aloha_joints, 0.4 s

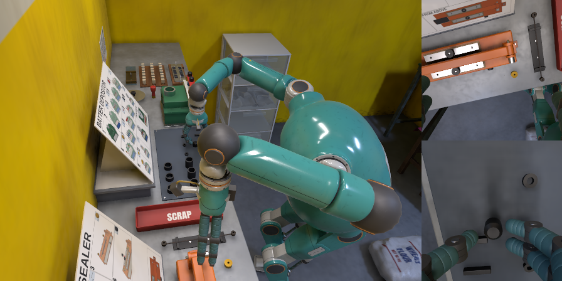R joints 108 65 -74 109 94 -88 54, 488 -159 34, 0 -1 -100, 97 25 0, 29, tips 0 -23 146, 12 23 146, -12 23 147. L joints 40 132 1 87 -50 104 -81, 394 464 301, 0 0 -100, 0 -100 0, 126, tips 0 75 145, 12 -74 147, -12 -74 147. Torso joints 379. Base. Camera 397 858 862, 2 -78 -63, -99 -8 7
[0.691, 2.297, 0.014, 1.513, -0.881, 1.814, -1.414, 1.00, 0.000, 0.075, 0.145, 0.012, -0.074, 0.147, -0.012, -0.074, 0.147, 1.889, 1.139, -1.286, 1.905, 1.644, -1.534, 0.941, 0.23, 0.000, -0.023, 0.146, 0.012, 0.023, 0.146, -0.012, 0.023, 0.147, 0.379, 0.000, 0.000, 0.000]

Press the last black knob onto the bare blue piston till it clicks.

[0.689, 2.296, 0.014, 1.514, -0.882, 1.812, -1.413, 1.00, 0.000, 0.075, 0.145, 0.012, -0.074, 0.147, -0.012, -0.074, 0.147, 1.873, 1.135, -1.303, 1.906, 1.625, -1.511, 0.942, 0.23, 0.000, -0.023, 0.146, 0.012, 0.023, 0.146, -0.012, 0.023, 0.147, 0.379, 0.000, 0.000, 0.000]
